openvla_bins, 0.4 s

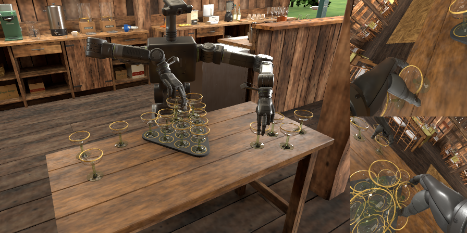R 3 -73 1216, 2 91 42, 67 30 -68, 80, tips 15 1 126, 23 95 126, 6 96 126, -10 43 56, -22 42 51. L 401 49 1217, 2 90 43, 20 -43 88, 96, tips 15 12 123, 23 -104 125, 6 -106 125, -10 -40 66, -22 -38 59. Base. Camera 1423, -2 -90 -43

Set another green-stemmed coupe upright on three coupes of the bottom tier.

128 128 128 128 128 128 198 127 96 130 129 146 127 129 146 130 128 128 128 128 128 128 128 128 128 128 128 128 215 128 118 129 128 139 128 128 138 128 128 128 128 128 128 128 128 128 128
